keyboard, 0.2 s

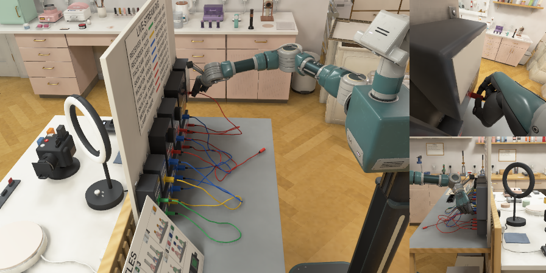R -84 809 1469, -49 87 4, 8 0 100, 0, tips 16 37 106, 18 58 109, 7 45 63, -10 43 56, -22 42 51. Base. Camera 972, -2 58 81, 100 3 0

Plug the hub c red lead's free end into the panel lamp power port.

> d8 f3 w5 thumb -5 -25 19 index -7 27 23 B 0 0 0.2
